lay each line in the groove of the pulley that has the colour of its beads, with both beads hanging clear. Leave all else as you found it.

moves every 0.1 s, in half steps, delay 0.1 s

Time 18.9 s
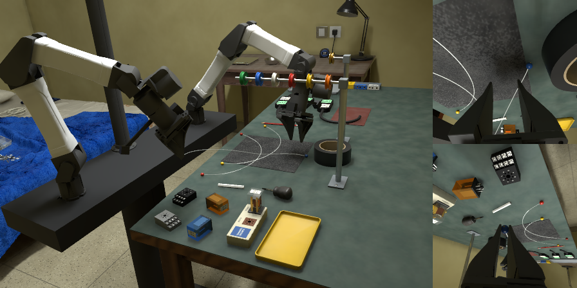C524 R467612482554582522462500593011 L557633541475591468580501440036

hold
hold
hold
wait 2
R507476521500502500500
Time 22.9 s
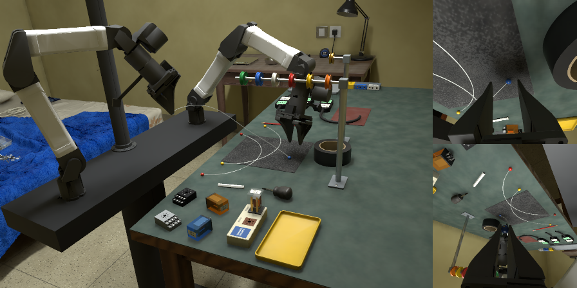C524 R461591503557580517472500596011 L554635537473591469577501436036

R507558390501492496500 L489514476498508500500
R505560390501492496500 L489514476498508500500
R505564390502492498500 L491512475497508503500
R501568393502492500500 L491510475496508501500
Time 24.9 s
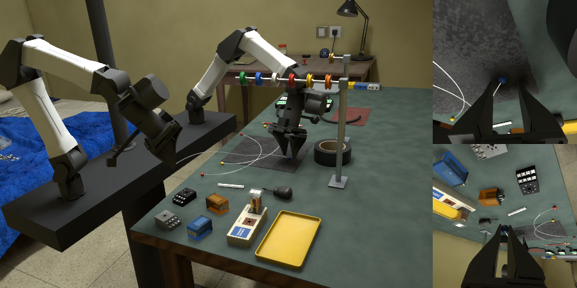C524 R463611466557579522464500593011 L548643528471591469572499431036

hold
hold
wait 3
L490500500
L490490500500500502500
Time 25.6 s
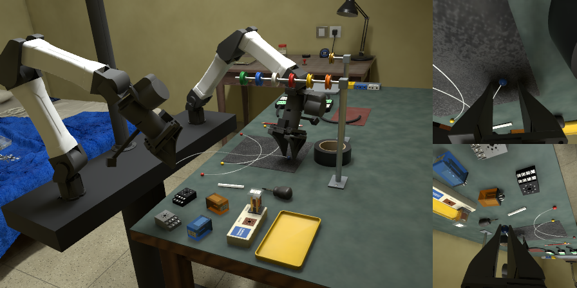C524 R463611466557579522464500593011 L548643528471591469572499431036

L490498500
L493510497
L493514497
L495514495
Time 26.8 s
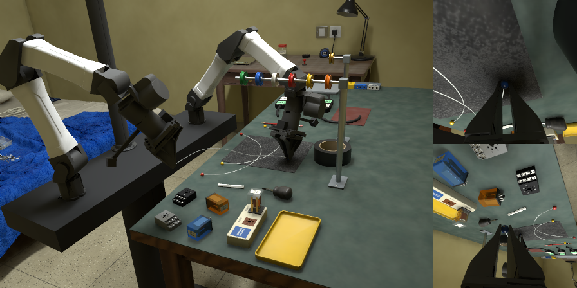C524 R463611466557579522464500593011 L548644529472591469572499431010

R506472517501496496500 L488466527494496501500
R509458523498496490500 L482444551489492498500
R512448528495498487500 L489424570483488496500
R517444529494498481500 L484416587480484494500
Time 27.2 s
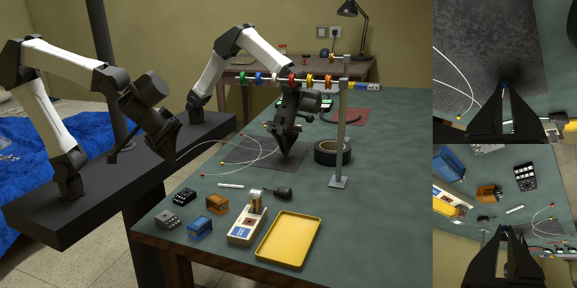C524 R464606470560577522463502593011 L545636538473589463576496435010

R519444531496498480500 L477416593481482496500
R517444533496498480500 L469422591483482496500
R516440533494496483500 L462424588481480496500
R513432532494496483500 L455422584480478494500
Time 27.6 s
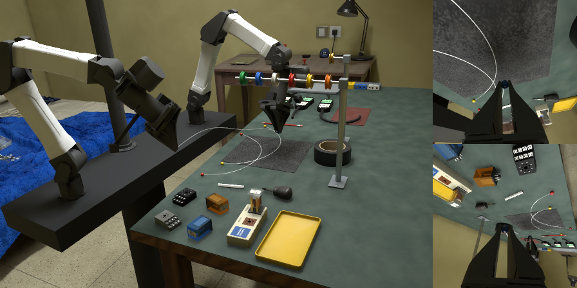C524 R466599476565572522461508592011 L541623554481585451582487444010

R513422530494496483500 L452416578478476493500
R508412527494496481500 L449410568476474493500
R503406522493496479500 L452404560476472493500
R496398517493496479500 L454400551474470491500
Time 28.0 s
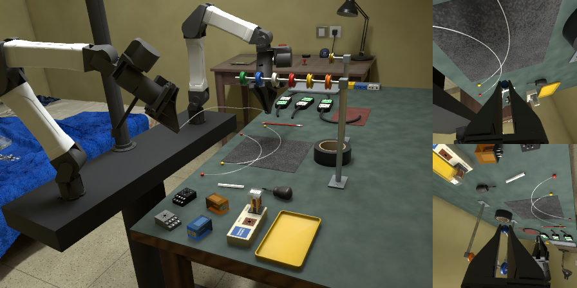C524 R467588479571567521460514590011 L535609564492580440588478458010

R489392515493496479500 L455394545473468489500
R485388514493496479500 L457392536473468489500
R486392511494496481500 L460394525473468489500
R497402505494494483500 L471390517474468491500
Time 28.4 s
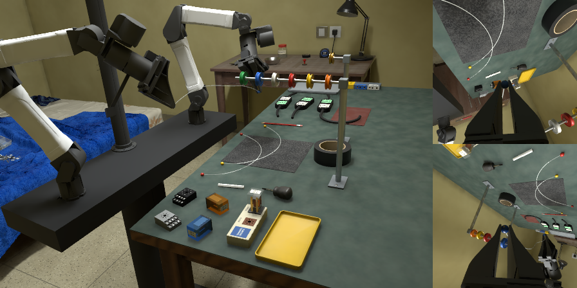C524 R466571482578559521459522589011 L528592571509570429592467478010

R514414497495494485500 L490382510473470489500
R544426484494494481500 L523378501471472490500
R576440473493494479500 L550386493470476494500
R601464457493496479500 L568404483471484498500
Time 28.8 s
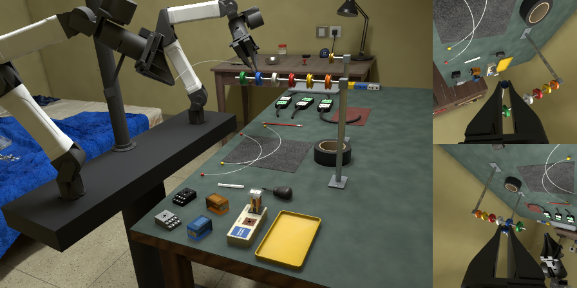C524 R471558480583552522459529587011 L530573572524558422592461499010

R614484450494496481500 L579422479473490500500
R616500448494496483500 L587442475478494501500
R614508449494496483500 L589458474480494500500
R600512453495496485500 L580474474482494500500
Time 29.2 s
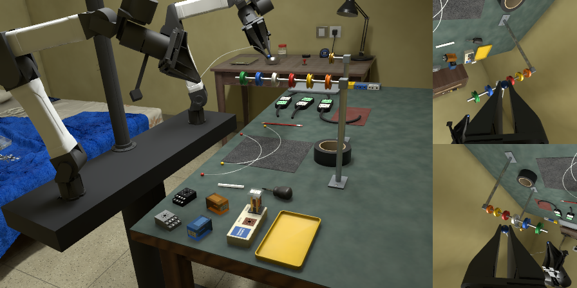C524 R492559471587545522460535585011 L545563567528547416592463510010

R584512461495496487500 L564486474484496500500
R556506475 L540490479
L523490485
hold
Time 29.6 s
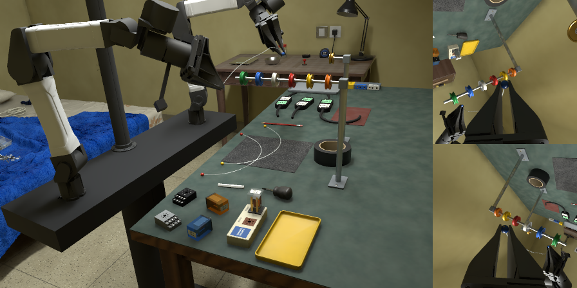C524 R500562467588543522460538584011 L551562565529543414592464513010

hold
R509490496
R509494496 L505496495
R513516495500498498500 L507508494500500498500
R517540494500498502500 L508524492
R519556492 L512538491
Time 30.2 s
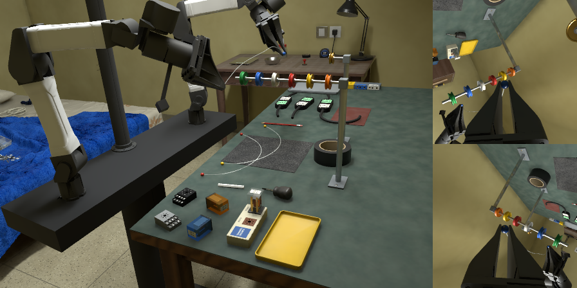C524 R501563467588542523461538584011 L552563564530542414592463514010

R517558492 L510544492
R513550493 L509538494
R507542494 L505532495
R503530495 L502522498
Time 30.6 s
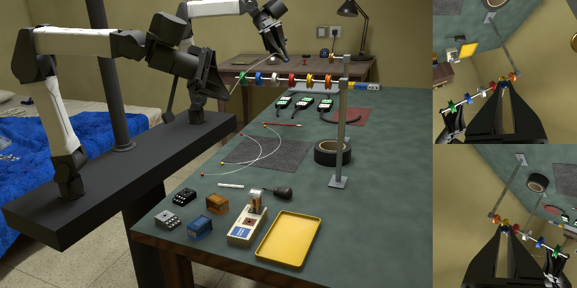C524 R502571466587543523460537584011 L554570563529542414592464514010

R502520498
hold
L498500498502500498500
hold
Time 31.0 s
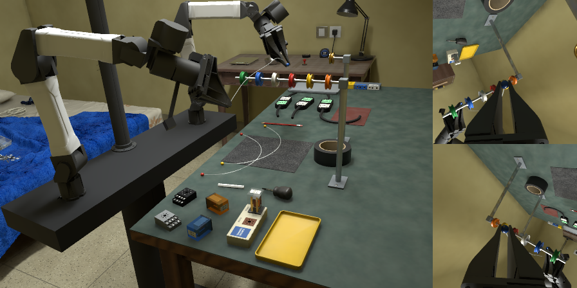C524 R502572466587543523460537584011 L554571563529542414592464514010

hold
R500508500498500498500 L498506500
R498512500 L498512500
R498520500 L498520498
R498524502 L497526497
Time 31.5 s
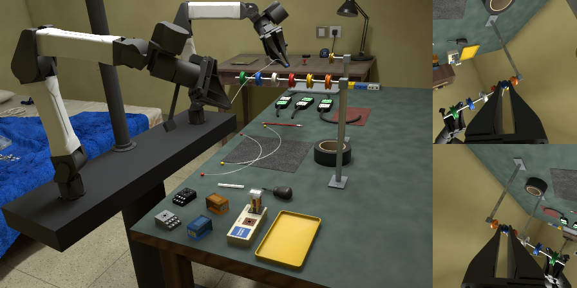C524 R502575466587544523459537584011 L554573563529542414592464514010

R503536505500500498500 L497536495
R506552509502500502500 L494548489
R508572517503502503500 L486566481502498502500
R511590524505504505500 L479580470501496504500
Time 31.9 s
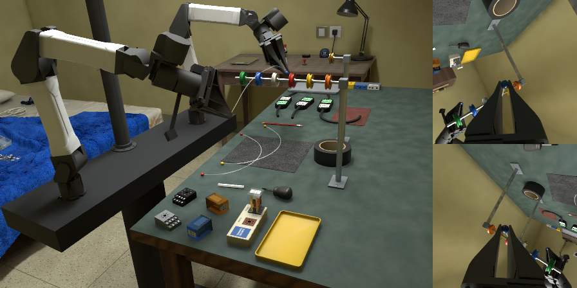C524 R503583468587544523460536584011 L552583561529543414593465514010

R513602532506504507500 L473590461501496506500
R516606537508504508500 L469594452501496506500
R520602547506504509500 L467596444504496507500
R527596558506504507500 L466596438504496509500
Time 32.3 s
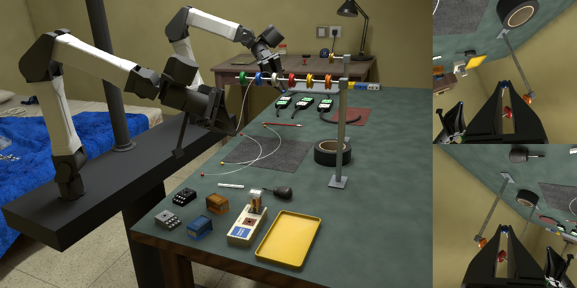C524 R506598473586547523460531586011 L548597554529545415594469515010

R539582567507504505500 L463592432504496509500
R549568575507504503500 L462586429505496511500
R550562581507504503500 L457580423505496511500
R554556587507504505500 L452570420505496511500
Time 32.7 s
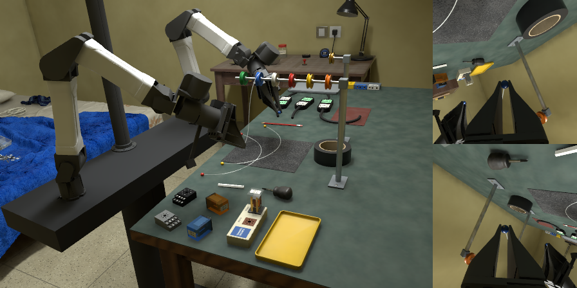C524 R512611485585548523461527588011 L542610542528548417595473517010

R552548587507504505500 L450556419504498509500
R547540584505502505500 L452544422504498507500
R538528570503502505500 L461530435503498505500
R530518553503502503500 L470518449
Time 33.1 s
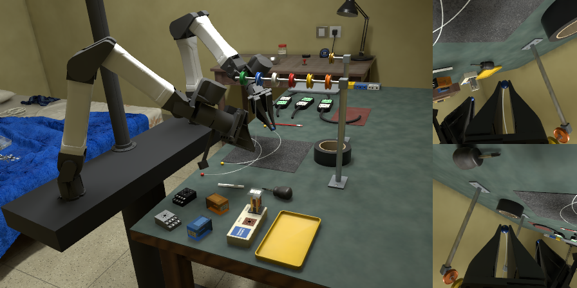C524 R519618498583551523461523589011 L535617529527550418596477518010

R519510533 L481512469
hold
hold
hold
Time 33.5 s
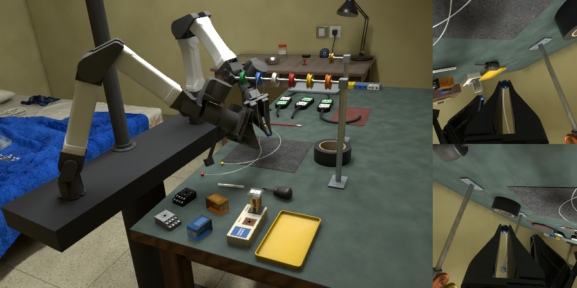C524 R521618502583550523462522590011 L532618526527551418596478518010

hold
hold
R500500500500500500500
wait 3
R500500500500500500525 L501500496498500500526
hold
hold
L499502496500500500500
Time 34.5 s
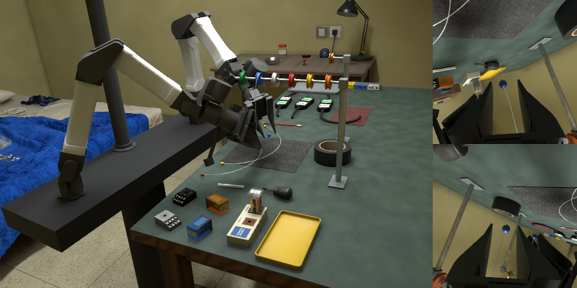C524 R521618502583550523462522590036 L532618526527551418596478518036

R498500500 L500502498
R482500502501502506500 L493500514502496502500
R457502501500506510500 L485496536505494505500
R427504502501512516500 L470498568510488510500
